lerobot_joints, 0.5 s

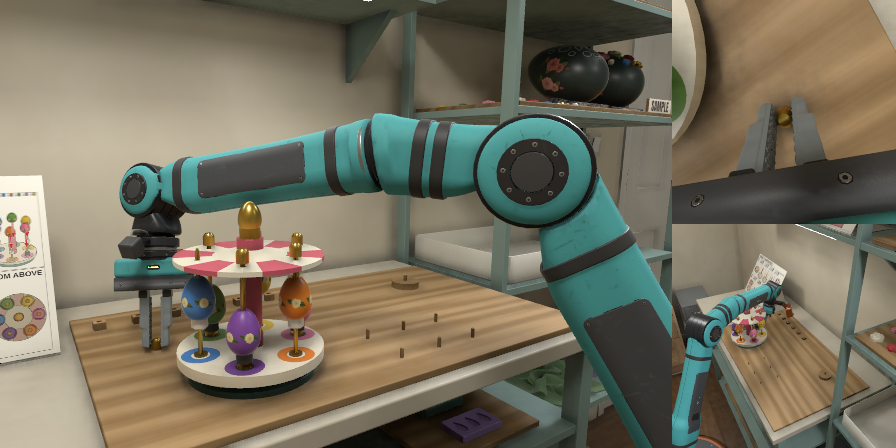R joints -54 25 75 13 89 55, 491 690 29, -28 1 -96, 3 100 0, 15. Base. Camera -261 583 318, 96 -22 -16, -22 -98 1
{"j1.pos": -54.4, "j2.pos": 25.3, "j3.pos": 74.6, "j4.pos": 13.3, "j5.pos": 89.2, "j6.pos": 55.1, "grip.pos": 14, "forward.pos": 0.0, "left.pos": 0.0, "turn_left.pos": 0.0}

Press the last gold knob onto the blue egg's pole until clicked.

{"j1.pos": -54.4, "j2.pos": 25.0, "j3.pos": 69.4, "j4.pos": 13.4, "j5.pos": 94.5, "j6.pos": 56.4, "grip.pos": 0, "forward.pos": 0.0, "left.pos": 0.0, "turn_left.pos": 0.0}
